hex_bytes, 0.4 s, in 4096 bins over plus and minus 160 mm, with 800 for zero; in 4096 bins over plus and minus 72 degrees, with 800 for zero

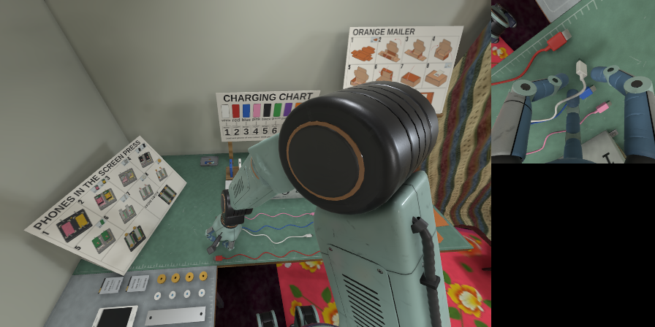R -84 648 255, -23 97 -1, -51 -12 85, 27, tips 0 -15 147, 29 17 147, -14 8 147. Base. Camera 695, 0 71 71, 100 0 0

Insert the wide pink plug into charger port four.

7CD8127B784B76F7D7CE7800800800800800800800800800800800800
